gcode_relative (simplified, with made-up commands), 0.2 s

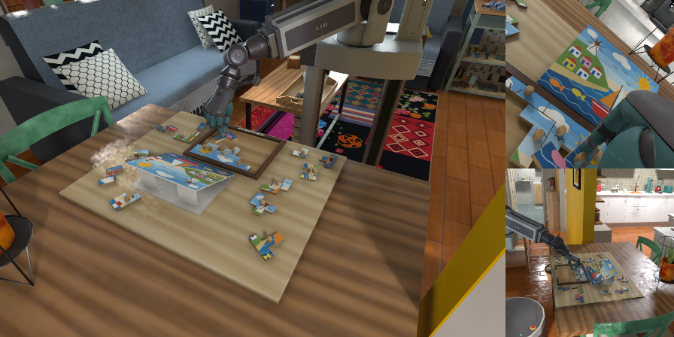R 513 -323 84, 0 0 -100, 99 -14 0, 0, tips 15 39 123, 18 62 122, 6 37 87, -9 31 78, -19 32 70. Base. Camera 1240 93 596, -72 -31 -63, -39 92 0

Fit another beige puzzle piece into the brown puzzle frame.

G91 G1 X-42.2 Y-25.4 Z-0.7 A-0.1 B0.2 C9.9 S0.0
